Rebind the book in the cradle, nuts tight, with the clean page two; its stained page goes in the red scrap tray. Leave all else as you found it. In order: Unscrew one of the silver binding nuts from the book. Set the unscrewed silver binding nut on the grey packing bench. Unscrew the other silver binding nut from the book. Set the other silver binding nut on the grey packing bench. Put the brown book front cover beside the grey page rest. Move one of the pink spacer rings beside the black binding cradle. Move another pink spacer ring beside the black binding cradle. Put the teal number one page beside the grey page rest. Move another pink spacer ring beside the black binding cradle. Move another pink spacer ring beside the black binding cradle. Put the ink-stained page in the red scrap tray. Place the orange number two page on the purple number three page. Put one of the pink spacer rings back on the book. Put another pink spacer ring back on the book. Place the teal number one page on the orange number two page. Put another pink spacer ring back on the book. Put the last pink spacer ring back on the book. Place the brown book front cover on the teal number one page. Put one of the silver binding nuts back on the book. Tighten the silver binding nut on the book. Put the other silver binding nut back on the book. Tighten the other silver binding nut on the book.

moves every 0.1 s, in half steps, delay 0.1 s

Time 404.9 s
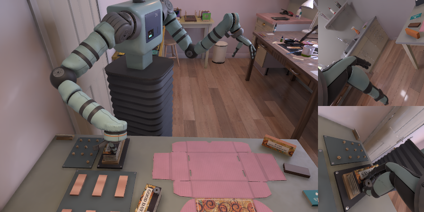C534 R447655397500600500459500591019t512523604i521554605m506555605e408580416 L613600516500600500408500539081t513510603i518411604m503410605e547605557

Rt500494500i500507500m500505500
Ri500507500m500506500
hold
Ri499502500
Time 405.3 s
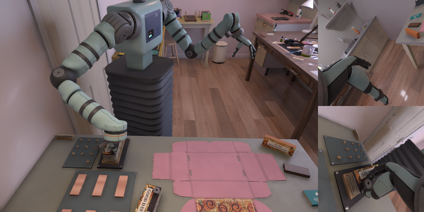C534 R447655397500600500459500591031t512518604i521561605m506561605e408580416 L613600516500600500408500539081t513510603i518411604m503410605e547605557

hold
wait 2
R498496502500480500500
R500496502500458502500e510504494
R500494504500432502500
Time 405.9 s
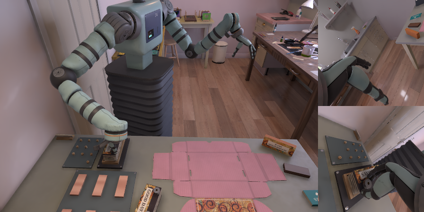C534 R447655397500600500450500586032t512517604i520561605m506562605e409580416 L613600516500600500408500539081t513510603i518411604m503410605e547605557

R500494504500412500500
R500494502500402500500e500512508
R498496502500400500500
R498496504500402500500e482510522
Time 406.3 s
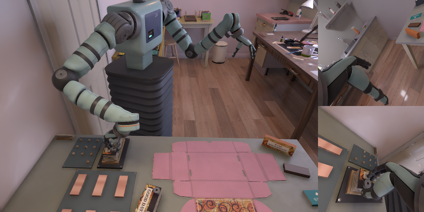C534 R447654397500600500407500536032t512517604i520561605m506562605e409582417 L613600516500600500408500539081t513510603i518411604m503410605e547605557

R498494504500406500500t501502500i500497500m500497500e476504524
R498496504500424500500t501504500i500498500m500498500
R500498504498448500500t500502500i500498500
R500500502498472498500t500506500i500495500m500495500
